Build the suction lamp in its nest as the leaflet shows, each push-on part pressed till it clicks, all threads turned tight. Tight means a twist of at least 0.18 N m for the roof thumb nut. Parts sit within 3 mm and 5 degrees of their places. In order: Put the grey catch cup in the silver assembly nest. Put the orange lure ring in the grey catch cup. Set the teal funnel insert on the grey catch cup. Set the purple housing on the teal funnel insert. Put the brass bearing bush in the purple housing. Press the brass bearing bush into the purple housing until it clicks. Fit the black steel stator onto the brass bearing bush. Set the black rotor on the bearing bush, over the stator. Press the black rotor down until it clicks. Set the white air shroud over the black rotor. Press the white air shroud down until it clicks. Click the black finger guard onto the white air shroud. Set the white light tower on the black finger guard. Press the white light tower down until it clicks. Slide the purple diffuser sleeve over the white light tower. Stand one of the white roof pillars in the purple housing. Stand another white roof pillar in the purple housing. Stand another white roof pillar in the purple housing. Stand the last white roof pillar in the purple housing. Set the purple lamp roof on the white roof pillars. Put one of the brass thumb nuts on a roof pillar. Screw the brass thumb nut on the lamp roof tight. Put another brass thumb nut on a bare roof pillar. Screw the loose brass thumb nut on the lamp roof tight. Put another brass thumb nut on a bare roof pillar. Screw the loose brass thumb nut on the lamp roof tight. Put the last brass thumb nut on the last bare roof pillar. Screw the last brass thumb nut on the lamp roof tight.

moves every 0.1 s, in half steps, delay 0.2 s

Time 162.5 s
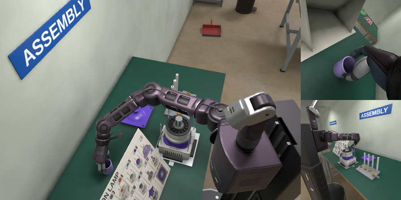C548 R434768388500600500478500403049t513508605i520570605m505570605r492534551l483533546e494703436

R503478499
Rr500501498l500501499
hold
hold
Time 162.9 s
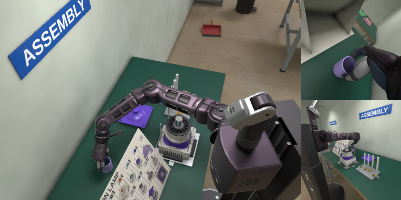C548 R434764388500600500478500403049t513508605i520570605m505570605r492534549l482533545e494700437

hold
Rr499501499l500501499
hold
R502500496
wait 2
R503498499
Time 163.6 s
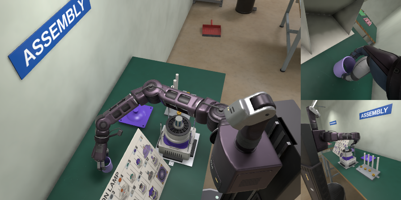C548 R434764388500600500478500403049t513508605i520570605m505570605r491535547l482535543e494700437

R503496499
R503486499
R503470499
R503448499
R501432498e504464509
R502442496e502470505
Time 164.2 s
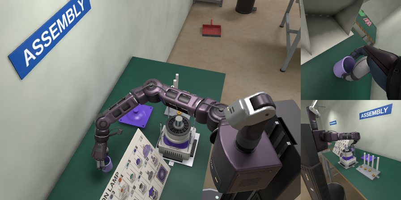C548 R434761388500600500478500403049t513508605i520570605m505570605r491535547l482535543e495699438

R504460497e501482503
R503480499e501492503
Re502496501
hold
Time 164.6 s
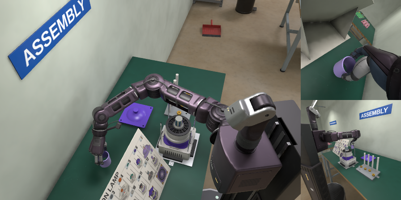C548 R434750388500600500478500403049t513508605i520570605m505570605r491535547l482535543e495693439

hold
B500499499
B498495495
B494486488
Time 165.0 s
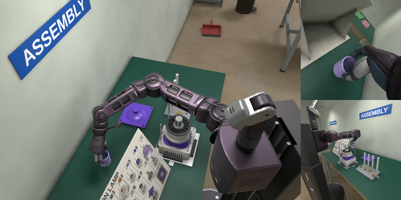C548 R434749388500600500478500403049t513508605i520570605m505570605r491535547l482535543e495692439

B490476480
B487467471
B483459463
B480453458
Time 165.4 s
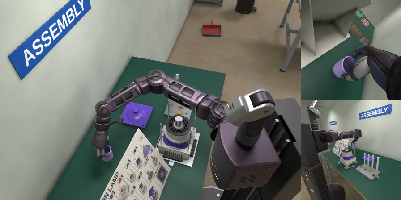C548 R437749398500600501474501403049t513508605i520570605m505570605r491535547l482535543e500692448

R503498499 B478449454
B477446452
B475443450
B475443450
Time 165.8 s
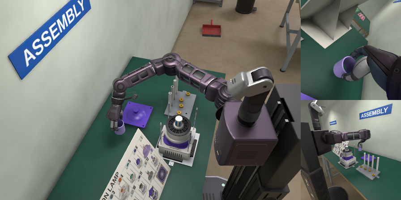C548 R451749437500600500462500407049t513508605i520570605m505570605r491535547l482535543e520692477

B476445450
B479451455
B481455460
B484461465
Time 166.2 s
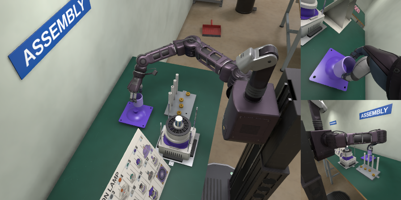C548 R475749481500600500449500414049t513508605i520570605m505570605r491535547l482535543e549692510

B487469472
B491479481
B495488489
hold
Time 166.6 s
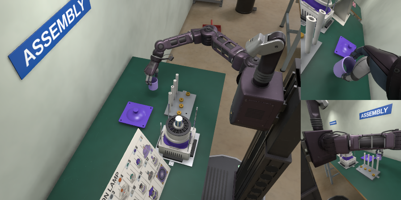C548 R495749509500600500440500420049t513508605i520570605m505570605r491535547l482535543e571692530

hold
hold
hold
hold
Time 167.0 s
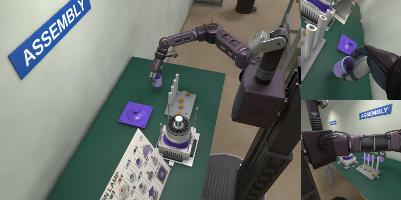C548 R499749512500600500438500421049t513508605i520570605m505570605r491535547l482535543e576692533

hold
hold
hold
R501482498
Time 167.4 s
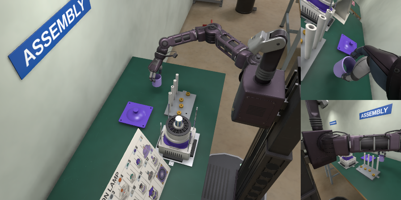C548 R499749513500600500438500421049t513508605i520570605m505570605r491535547l482535543e576692533

R501462498
R502436496
R504414493
R505402482500502500500e507452499
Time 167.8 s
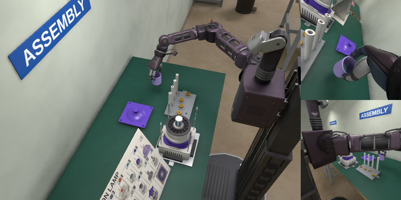C548 R499744513500600500438500421049t513508605i520570605m505570605r491535547l482535543e576691533

R508400471500504500500e510448498
R514410451500504500500e513452497
R517422435500506500500
R519438418500508500500
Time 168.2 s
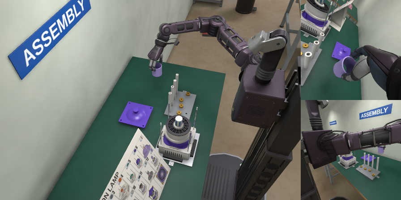C548 R500723509500600500437500423049t513508605i520570605m505570605r491535547l482535543e578681533

R522452408500510500500
R525464403500510500500
R526472401500510500500e496460485
R525474398500510500500e491454478
